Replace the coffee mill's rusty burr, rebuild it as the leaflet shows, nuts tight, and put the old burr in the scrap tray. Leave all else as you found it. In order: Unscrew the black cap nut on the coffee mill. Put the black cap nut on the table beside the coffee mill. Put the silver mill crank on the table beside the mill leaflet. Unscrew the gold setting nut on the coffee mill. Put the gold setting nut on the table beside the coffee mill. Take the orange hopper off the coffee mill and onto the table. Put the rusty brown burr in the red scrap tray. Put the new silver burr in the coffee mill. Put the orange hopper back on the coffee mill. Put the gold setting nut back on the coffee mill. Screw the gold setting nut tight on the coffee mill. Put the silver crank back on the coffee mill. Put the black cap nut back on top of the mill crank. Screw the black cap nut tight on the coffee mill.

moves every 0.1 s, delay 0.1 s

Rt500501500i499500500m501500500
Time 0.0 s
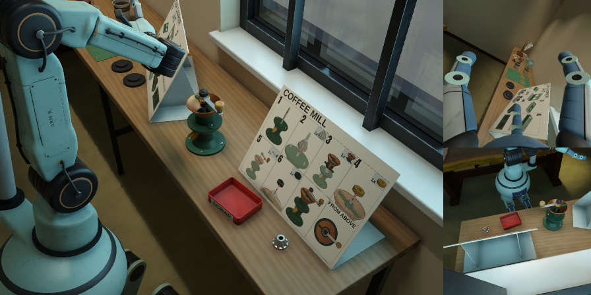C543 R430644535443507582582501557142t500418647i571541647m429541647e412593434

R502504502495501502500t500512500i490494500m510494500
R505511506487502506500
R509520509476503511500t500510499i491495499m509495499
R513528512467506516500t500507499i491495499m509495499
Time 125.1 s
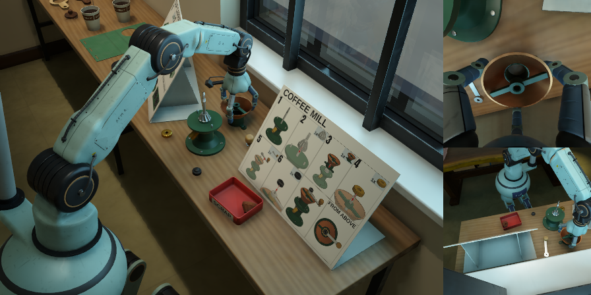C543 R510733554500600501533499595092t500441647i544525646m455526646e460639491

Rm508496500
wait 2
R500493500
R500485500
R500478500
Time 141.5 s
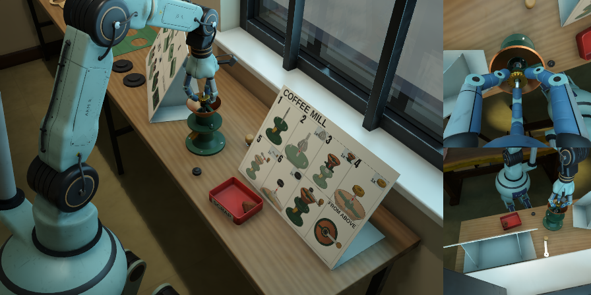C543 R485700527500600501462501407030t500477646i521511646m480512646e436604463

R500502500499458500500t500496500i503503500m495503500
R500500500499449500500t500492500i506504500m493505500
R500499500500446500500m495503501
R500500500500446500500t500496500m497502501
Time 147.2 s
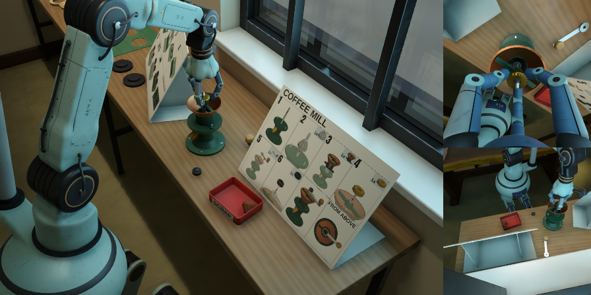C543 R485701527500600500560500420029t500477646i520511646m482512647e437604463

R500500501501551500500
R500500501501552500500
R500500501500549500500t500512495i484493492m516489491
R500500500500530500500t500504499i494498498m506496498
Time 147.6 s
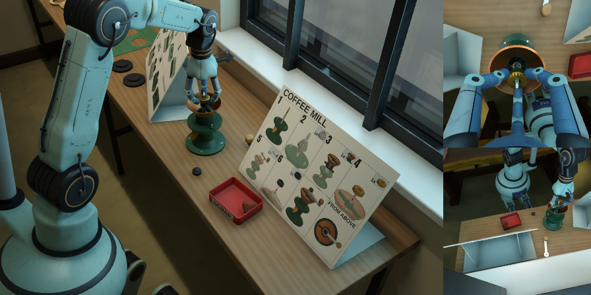C543 R484701527500600500486500401029t500477646i520511646m482512647e437604463

R500500500500506500500t500499500i501500500m499500500
R500500500500478500500t500497500i503501500m497501500
R500500500500457500500t500495500i504502500m496502500
R500500500500448500500t500491500i507504500m491505500
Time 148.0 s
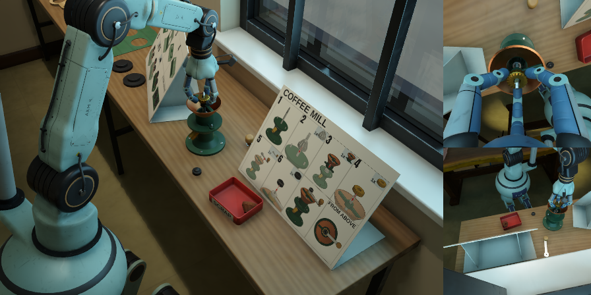C543 R484701527500600500475500403033t500475647i522512647m480513647e437604463

R500500500500446500500t500495500i505503500m493504500
R500500500500447500500i503502500m495502500
R500500500500447500500m499500500
R500500500500448500500
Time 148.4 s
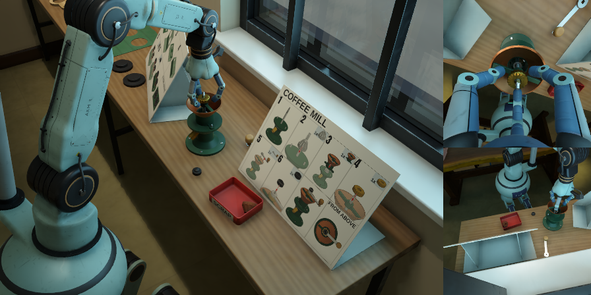C543 R484701527500600500552500415048t500468647i528515647m472517647e437604463

R500500500500447500500
R500500500500446499500
R500500500500447499500
R500500500500447500500
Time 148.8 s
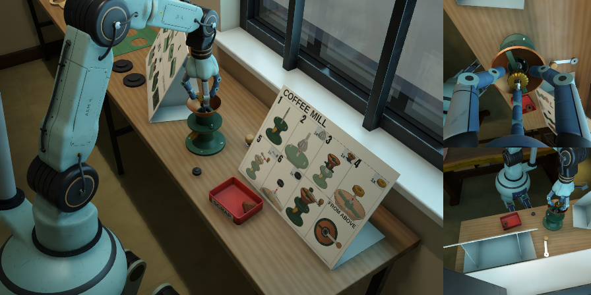C543 R484701527500600500598500478048t500468647i528516647m472516647e437604463

R500500500499447500500
R500500500499447500500
R500500500500447500500
R501500500500447500500
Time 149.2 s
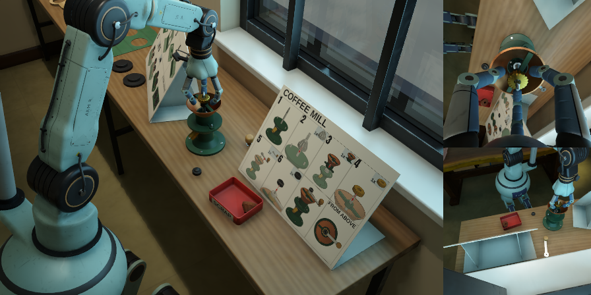C543 R484701527500600500583500556048t500468647i528516647m472516647e437604463

R500500500500447500500
R500500500500447500500
R500500500500448499500
R500500500500448499500
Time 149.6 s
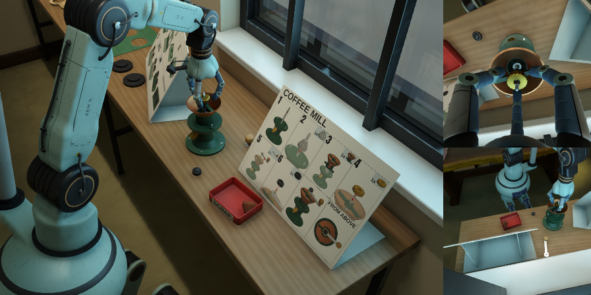C543 R484701527500600501517499599048t500468647i528516647m472516647e437604463

R500500500499447500500
R500500500499446500500
R500500500500446500500
R500500500500447499500
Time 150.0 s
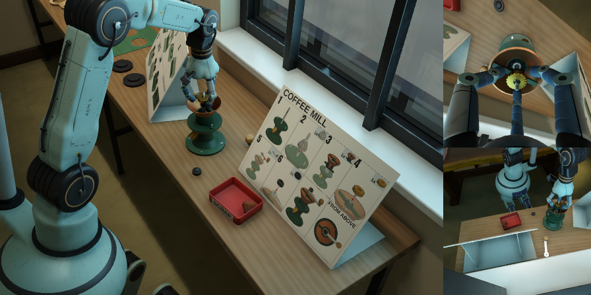C543 R485701527500600500441500581048t500468647i528516647m472516647e437604463

R500500500500449499500
R500500500500455500500
R500500500500466500500t500505500i495498500m505497500
R500500500500480500500
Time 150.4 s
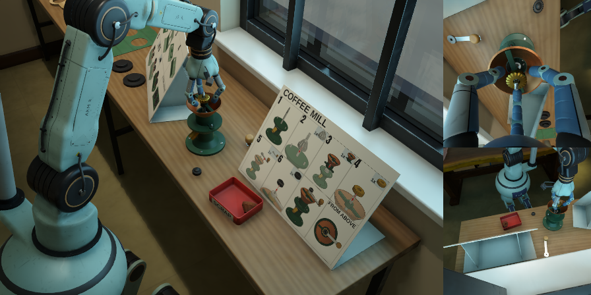C543 R484701527500600501402500518048t500468647i528516647m472516647e437604463

R500500500500492500500t500505500i495498500m505497500
Rt500505500i495497500m505497500
R500500500500501500500t500505500i495497500m505497500
R500500500500502500500t500501500i495497500m505497500
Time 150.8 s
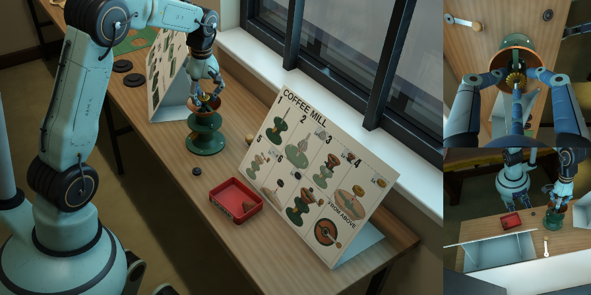C543 R485701527500600501400500499035t500474647i522513647m478513647e437604463

Rt500503499i496498499m504497498
Rt500510496i489493494m512493494
Rt500516493i482489490m519489489
R500500500500504500500t500518492i480488488m521487488
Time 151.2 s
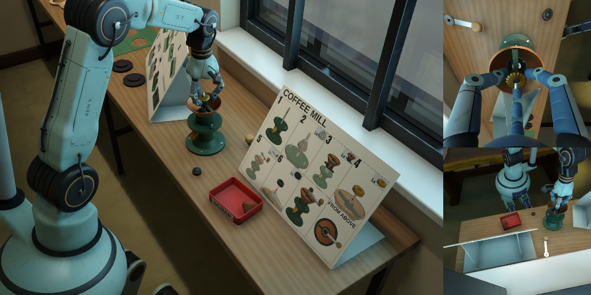C543 R484701527500600501400500501031t500476647i520512647m480512647e437604463

R500500500500522500500
R500500500500541500500t500512495i487492493m513490493
R500499500500550500500m513489493
R500499500500552500500t500514495i484492493m515487492
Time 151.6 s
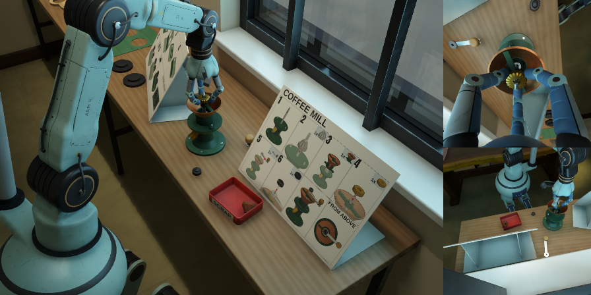C543 R484701527500600501409500542030t500476646i520511646m481513647e437604463

R500500500500552500500t500515494i482491491m517486490
R500500500500552501500t500517493i480490490m519485489
R500500500501552501500
R500500499500552500500
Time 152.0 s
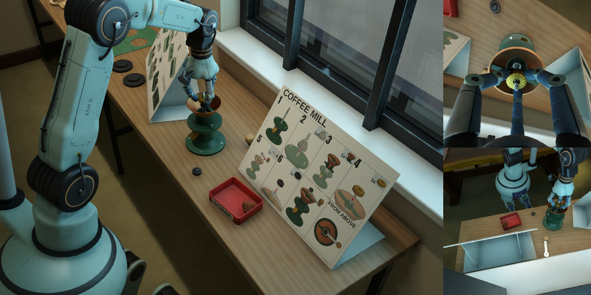C543 R485701527500600501475499597030t500476646i519511646m481513647e437604463

R500499499500551500500
R500500500500551500500
R500500499501552501500i481489490m519484489
R499500499501552501500
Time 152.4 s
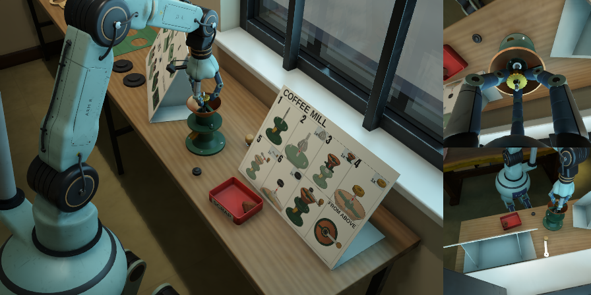C543 R485701527500600500550500586030t500477646i519512646m481513647e437604463

R499500499500552500500
R499500500500551500500
R499500500500552500500
R499500499501553501500m518483488
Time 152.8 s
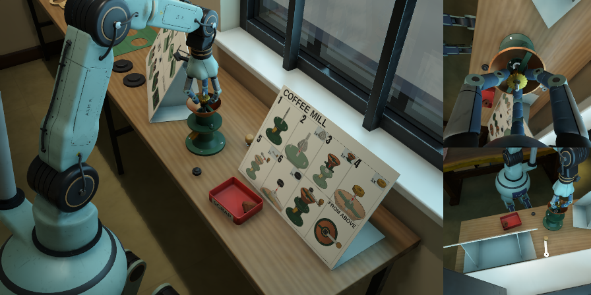C543 R485701527500600500594500534030t500477646i519512646m481513647e437604463

R499500500501552501500
R499500500500552500500
R499500500500551500500
R499500500500552500500
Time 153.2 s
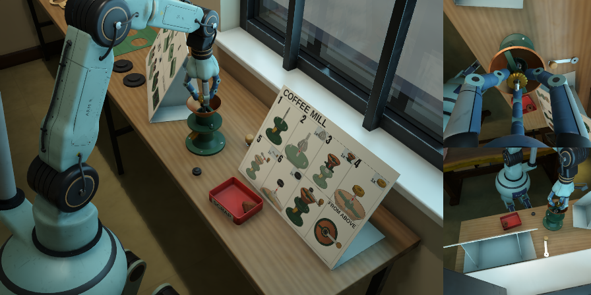C543 R485701527500600500591500458030t500477646i519512646m481512647e437604463

R499499500500552500500
R499500500501551500500
R499500500501551500500
R499499500500552500500
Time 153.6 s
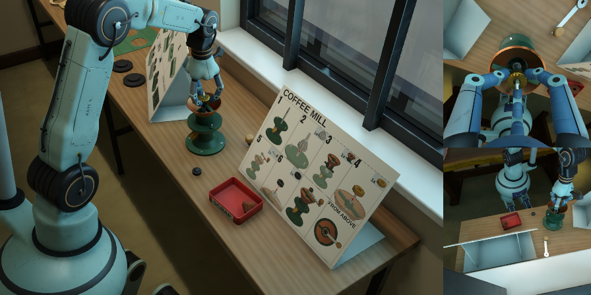C543 R485701527500600501535500406030t500477646i519511646m481512646e437604463

R499500501500553500500
R499500501500548500500t500512495i485492493m514488492
R499499501500530500500t500504499i495497498m505496498
R500500501500506500500t500499500i501501500m499500500
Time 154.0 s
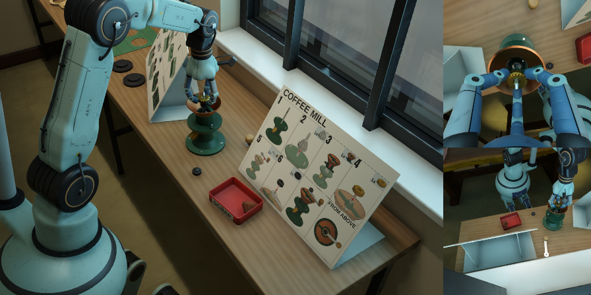C543 R485701527500600500464500407030t500476647i520511646m481512647e437604463

R500500500500478500500t500497500i502502500m497501500
R500500500500457500500t500495500i503502500m496502500
R500500500500448500500t500492500i507503500m492504500
R500500500500446500500t500495500m494503500
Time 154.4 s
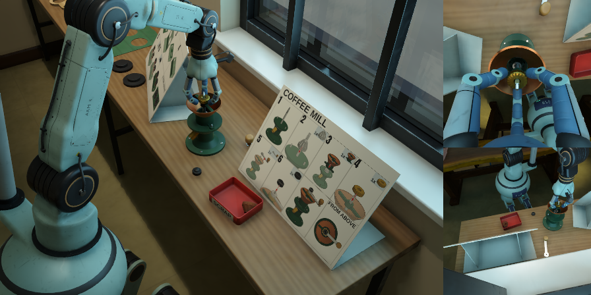C543 R485701527500600500503500400038t500472647i523514647m477514647e437604463

R500500500500446500500i504502500
R500500500500446500500
R500500500500446500500
R500500500500446500500
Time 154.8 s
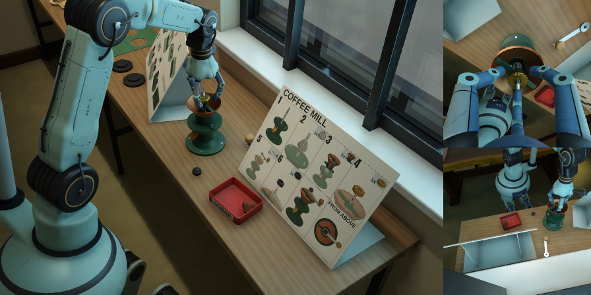C543 R484701527500600500575500434048t500468647i528516647m472516647e437604463

R500500500500448499500
R500500500500448499500
R500500500499447500500
R500500500499446500500
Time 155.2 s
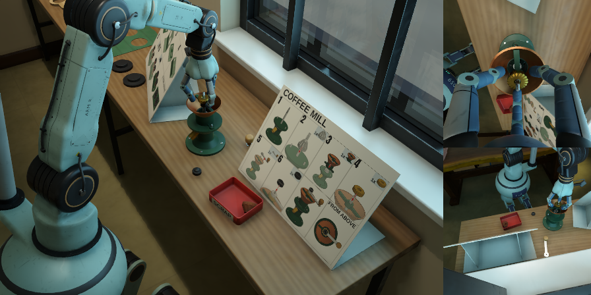C543 R484701527501600501600499508048t500468647i528516647m472516647e437604463

R500500500500447500500
R500500500500447500500
R500500500500447500500
R500500500500447500500
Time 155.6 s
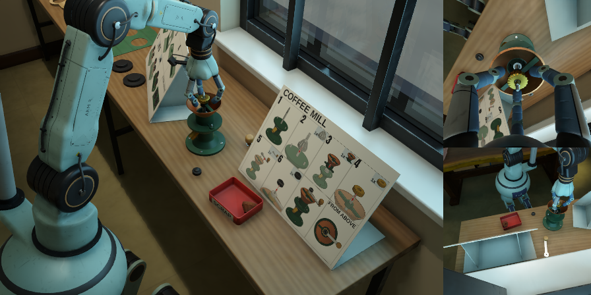C543 R484701527500600501563499577048t500468647i528516647m472516647e437604463

R500500500499446500500
R500500500499447499500
R500500500500447499500
R500500500500447500500
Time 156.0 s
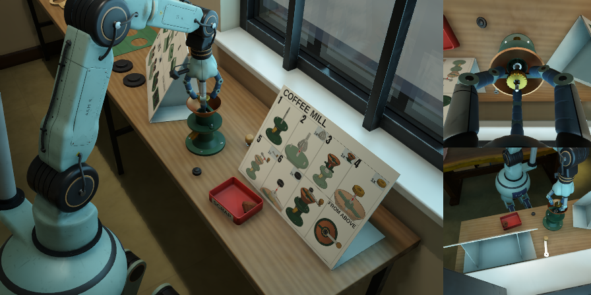C543 R484701527500600500487500599048t500468647i528516647m472516647e437604463

R500500500500447500500
R500500500500447500500
R500500500500447500500
R500500500499448499500
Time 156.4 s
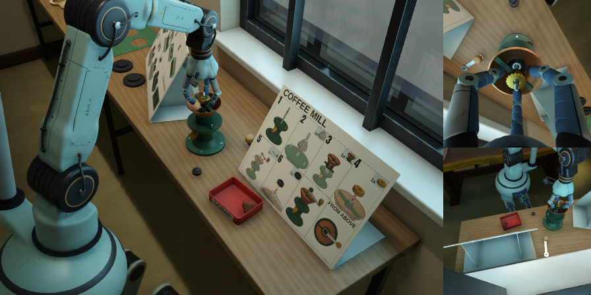C543 R484701527500600501419499559048t500468647i528516647m472516647e437604463

R500500500500456499500
R500500500500466500500t500506500i495497500m505497500
R500500500500479500500
R500500500500492500500t500506500i495497500
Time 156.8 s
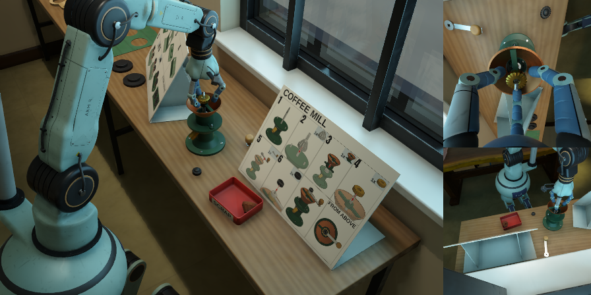C543 R484701527500600500400500503043t500471647i526515647m474515647e437604463

Rt500506500i495497500m505497500
R500500500500501500500t500506500i495497500m505497500
Rt500500499i495497500m505497500
R500500500500501500500t500503499i498499499m501499499
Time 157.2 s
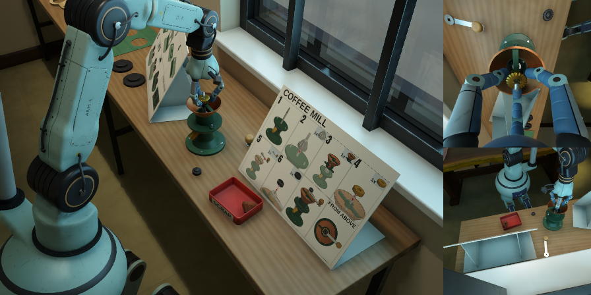C543 R485701527500600501400500500032t500476648i521512647m479512647e437604463

Rt500509497i491495496m508495496
Rt500516494i484491491m516491491
R500500500500504500500t500519491i479488488m521488488
R499500500500522500500t500518492m520488489
R499500500500541500500
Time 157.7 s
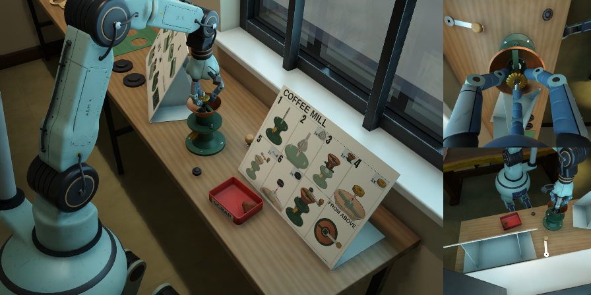C543 R485701527500600501400500503029t500478647i520511646m481512646e437604463

R499499500500550500500
R499499500500552500500m519487490
R499500500500553501500
R499500500501551501500
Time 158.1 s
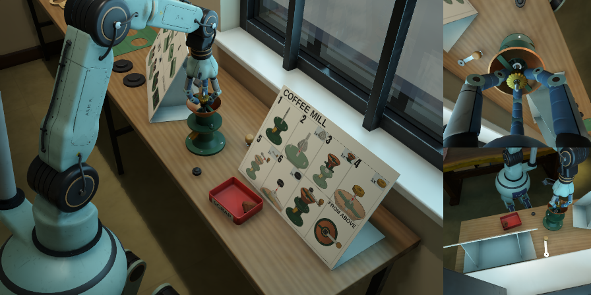C543 R485701527501600500426500567029t500478647i520511646m481512646e437604463

R500500500501552500500
R500500500500552500500
R499500500500552501500
R500500500500553501500
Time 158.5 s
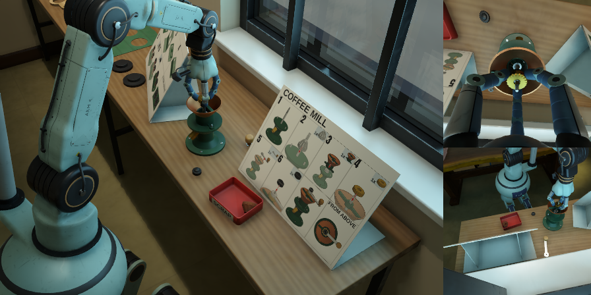C543 R485701527501600500494500600029t500478647i519511646m481512646e437604463

R500500500500552500500
R499500500501551500500
R499500500501551500500
R500500500500552500500
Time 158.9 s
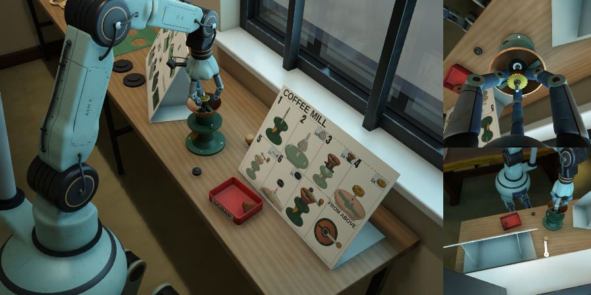C543 R485701527500600500567500575029t500478646i519511646m480512646e437604463

R500500500500552500500
R500500500501552500500
R500500500501552500500
R500499500501552501500
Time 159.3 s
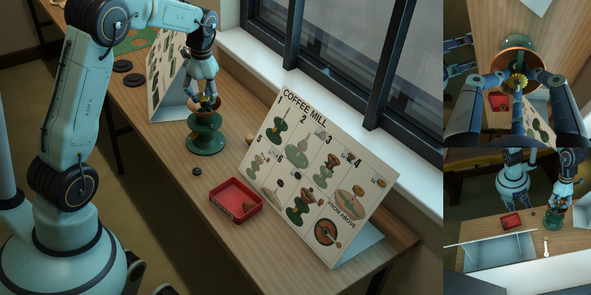C543 R485702527501600500600499505029t500478646i519511646m481512646e437604463

R500500500500552501500m519486489
R500500500500551500500
R499499500500552500500
R499500500500549500500i478491489m517484489
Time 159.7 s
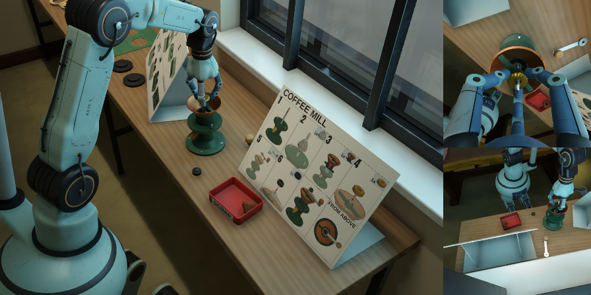C543 R485702527500600500575500434029t500478647i521509646m482513646e437604463

R500500500500530500500i476494489m514481490
R500499500500511500500i474497489m512478490
Ri474499489m512476489
Ri474500489m512475489
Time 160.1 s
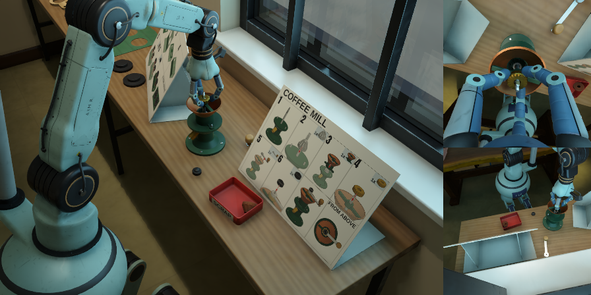C543 R485702527500600500537500407029t500478646i522505646m485517646e437604463

R499500499500503500500i474501489m511474488
R499500499500518500500
R498499499500531500500i474503489m510472488
R498499500500523500500
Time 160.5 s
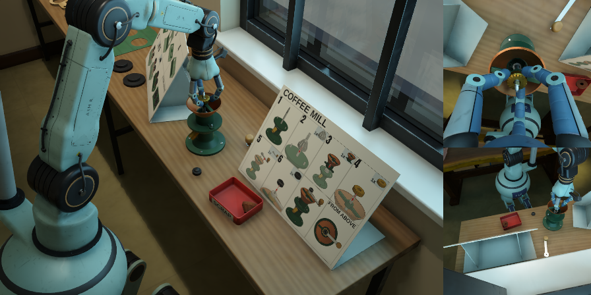C543 R485702527500600500527500404029t500478646i521505646m484517646e437604463

R498500500500509500500t501517492i473505489
Rt501517492i476500489
Ri478494489
R499500500t500513494i483493492m514489492
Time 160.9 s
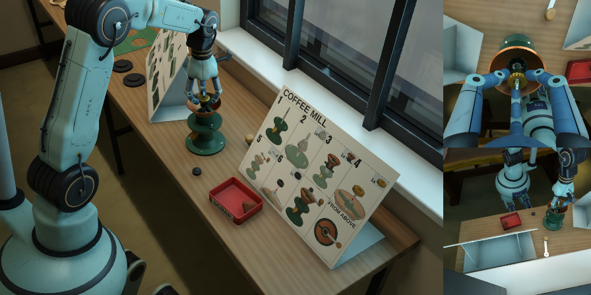C543 R485701527500600500506500400029t500478647i518514646m478507646e437604463

Rt500503499i494497498m505502500
R499499498500500500500t500497501i501499500m499515504
Rt500495501i502500500m497515504
Rt500493500i503501499m497514502
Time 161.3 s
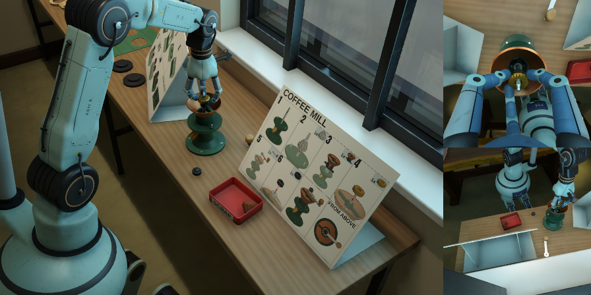C543 R485701527500600500506500400031t500478646i520515647m477497644e437604463

Rt500488500i509504500m492512501
Rt500491500i508503500m494509500
Rt500495500i506501500m496505500
Rm499502500
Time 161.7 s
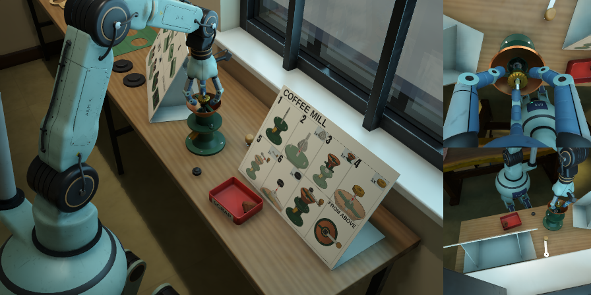C543 R484701527500600500506500400050t500467647i527518647m471515647e437604463

hold
R500499500
R500493500
R500486500
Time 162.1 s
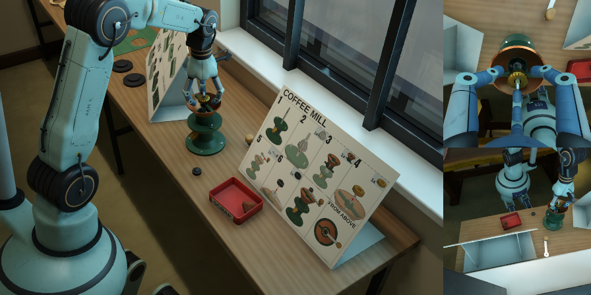C543 R484701527500600500506500400052t500466647i529517646m470517647e437604463

R500478499
R502474499
R517481499500498500500
R534492498500496500500
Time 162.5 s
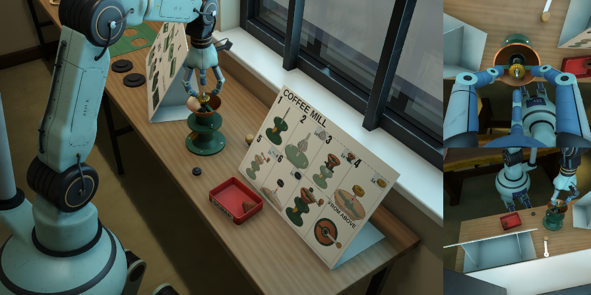C543 R486691527500600501506501400053t500466647i529517646m470517647e435603461

R546506497499494500500
R548518496499492500500
R545530496500491500500
R540537497501491499500
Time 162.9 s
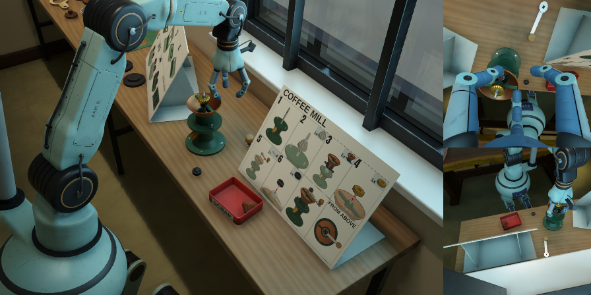C543 R505696525500600500517500401053t500466647i530517646m470517647e444609466

R532543498500491499500
R524548499500491499500
R516548500500492499500
R510544499500492499500
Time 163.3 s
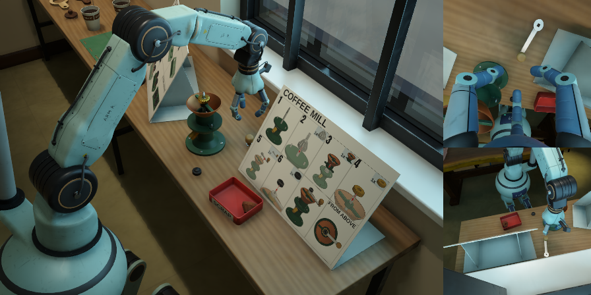C543 R518715525500600500530500405053t500466647i530517646m470517647e456619472

R504535499501493499500
R501525500501495500500
R500512500500497500500
R500504500
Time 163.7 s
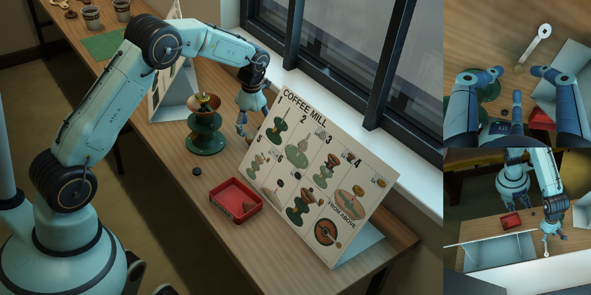C543 R520729524500600500538500408053t500466647i530517646m470517647e461625475

hold
hold
R501506499
R501513498
R501518499
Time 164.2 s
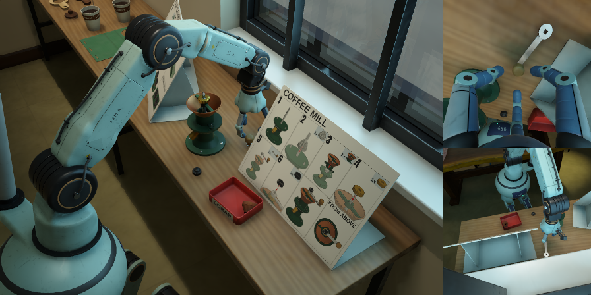C543 R520730524500600500539500408053t500466647i530517646m470517647e462626476

R501520499
R500517500
R500512500
R500507500
